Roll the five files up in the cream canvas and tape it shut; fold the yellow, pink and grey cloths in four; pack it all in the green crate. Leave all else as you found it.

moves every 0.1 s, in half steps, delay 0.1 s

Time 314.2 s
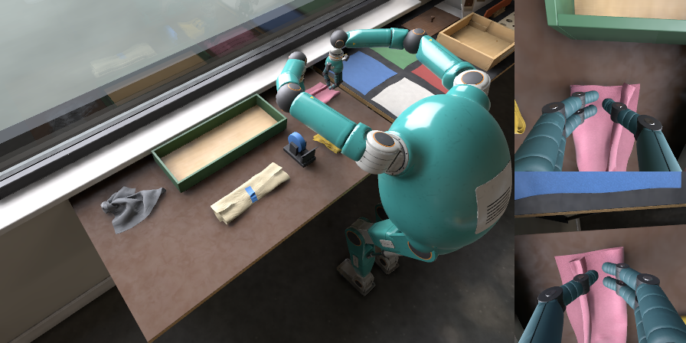C553 R582768577500600500561500421005t500488644i512511646m488511646e655705563 L537768543500600500439500579003t500510644i512490646m488489646e524694470

Rt500498501i500501501m500501501 Lt500499500i500501500m500501500
Rt500497502 Lt500504503i500497502m500498502
R500504500 L498504501i500498501
R500510500 L497508503
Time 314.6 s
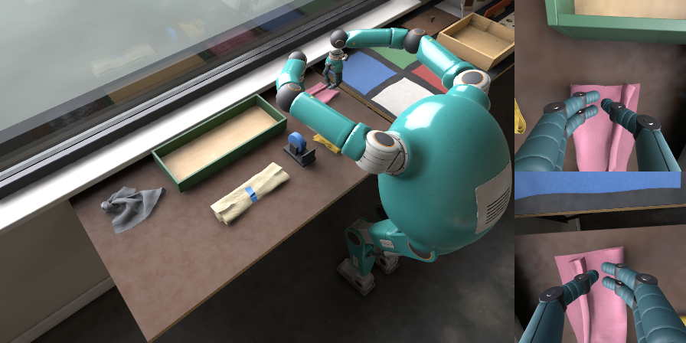C553 R582768577500600500561500421004t500489645i512510646m488510646e655705563 L537768543500600500439500579003t500510645i512491646m488490646e524694470

R501514502499500498500 L497514505t500501500i500499500
R501516502 L497518505
R500518500 L495518504497500499500
R500518500498500501500 L495516504
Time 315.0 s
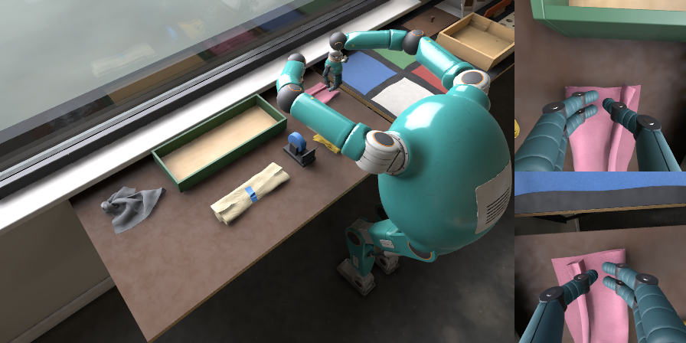C553 R582771577501600499561499421005t500488645i512511647m488511647e654706563 L537771544501600499439501579006t500512645i512489647m488489647e525696471

R500514500 L497514505
R500510500 L499510504
hold
L500502500
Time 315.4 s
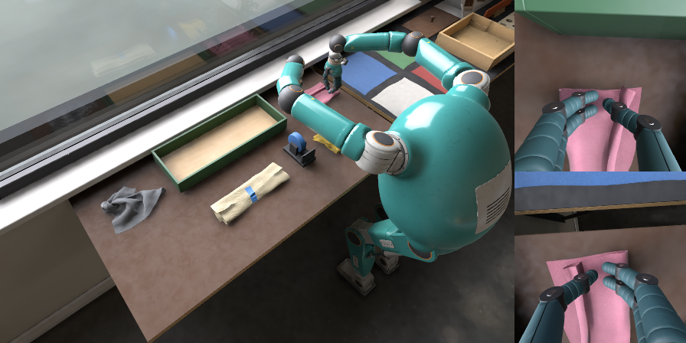C553 R582774577501600498561498421005t500488645i512511647m488511647e654708563 L536773544501600498439502579006t500512645i512489647m488489647e526698472

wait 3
R500502500 L500502500
R500504500
R500504500 L500504500
R500504500 L500504500
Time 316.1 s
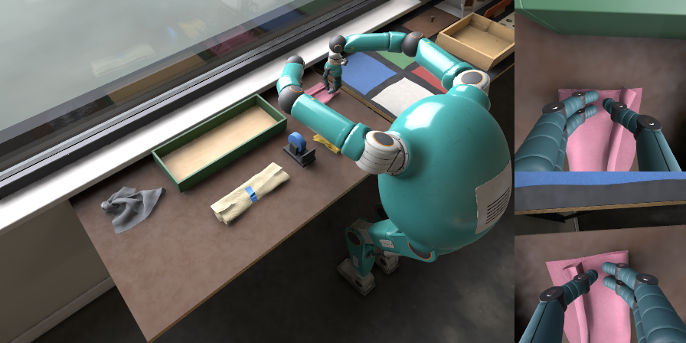C553 R582774577501600499561498421005t500488645i512511647m488511647e654708562 L536774544501600499439502579006t500512645i512489647m488489647e526698472

R500504500 L499504498
R500506500 L499504498
hold
R500506500t500496500i500504500m500504500 L500506500t500504501i500496500m500496500
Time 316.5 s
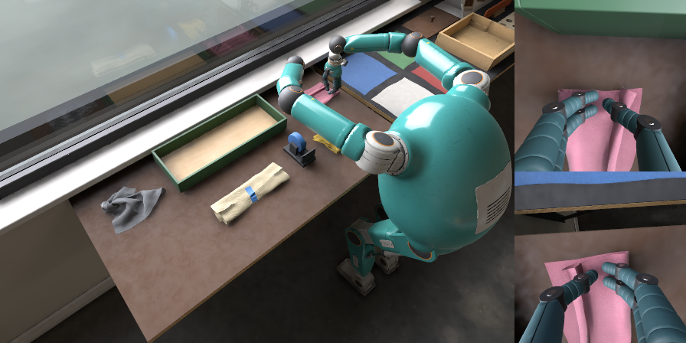C553 R582775577501600499561498421005t500488645i512511647m488511647e654709562 L536774544501600499439502579005t500512645i512489647m488489647e526699472

R499506503i500505500 L499506503t500505501i500495500
R497504505t500496500i500506500m500504500 L497504503t500506501i500494500m500496500
R496504506t500494501i500509501m500506500 L495504504t500509501i500492500m500496500
R496504506t500492501i500510501m500507500 L496504506t500510501m500496500
